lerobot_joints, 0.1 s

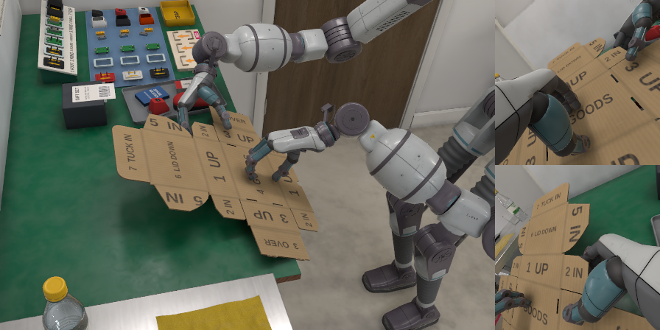R joints 46 28 -16 82 82 -69 21, 739 -151 848, -31 82 -48, 94 21 -26, 74, tips 22 11 154, 30 105 155, 6 106 155. L joints 29 18 -41 119 -26 -69 49, 633 10 825, 42 1 -91, -91 -1 -42, 56, tips 21 -20 153, 30 -96 154, 6 -96 155. Torso joints 492. Base. Camera 980 914 1731, -23 -70 -68, -96 26 6
{"right_j1.pos": 45.7, "right_j2.pos": 28.1, "right_j3.pos": -16.0, "right_j4.pos": 82.2, "right_j5.pos": 81.7, "right_j6.pos": -69.2, "right_j7.pos": 21.4, "right_grip.pos": 62, "right_thumb_x.pos": 21.5, "right_thumb_y.pos": 11.5, "right_thumb_z.pos": 153.8, "right_index_x.pos": 29.7, "right_index_y.pos": 105.1, "right_index_z.pos": 154.7, "right_middle_x.pos": 5.8, "right_middle_y.pos": 105.8, "right_middle_z.pos": 154.9, "left_j1.pos": 29.5, "left_j2.pos": 18.2, "left_j3.pos": -41.2, "left_j4.pos": 118.9, "left_j5.pos": -25.5, "left_j6.pos": -68.8, "left_j7.pos": 48.9, "left_grip.pos": 47, "left_thumb_x.pos": 21.3, "left_thumb_y.pos": -20.4, "left_thumb_z.pos": 153.1, "left_index_x.pos": 29.8, "left_index_y.pos": -96.3, "left_index_z.pos": 154.4, "left_middle_x.pos": 5.9, "left_middle_y.pos": -96.5, "left_middle_z.pos": 154.5, "t1.pos": 491.7, "forward.pos": 0.0, "left.pos": 0.0, "turn_left.pos": 0.0}

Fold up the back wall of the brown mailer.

{"right_j1.pos": 45.9, "right_j2.pos": 26.4, "right_j3.pos": -17.5, "right_j4.pos": 83.3, "right_j5.pos": 79.5, "right_j6.pos": -67.8, "right_j7.pos": 23.6, "right_grip.pos": 62, "right_thumb_x.pos": 21.6, "right_thumb_y.pos": 11.3, "right_thumb_z.pos": 153.8, "right_index_x.pos": 29.7, "right_index_y.pos": 105.3, "right_index_z.pos": 154.7, "right_middle_x.pos": 4.9, "right_middle_y.pos": 105.8, "right_middle_z.pos": 154.7, "left_j1.pos": 29.6, "left_j2.pos": 18.2, "left_j3.pos": -41.2, "left_j4.pos": 118.2, "left_j5.pos": -25.5, "left_j6.pos": -68.5, "left_j7.pos": 49.0, "left_grip.pos": 47, "left_thumb_x.pos": 20.5, "left_thumb_y.pos": -19.7, "left_thumb_z.pos": 153.2, "left_index_x.pos": 30.6, "left_index_y.pos": -94.8, "left_index_z.pos": 154.5, "left_middle_x.pos": 6.0, "left_middle_y.pos": -96.4, "left_middle_z.pos": 154.5, "t1.pos": 491.3, "forward.pos": 0.0, "left.pos": 0.0, "turn_left.pos": 0.0}
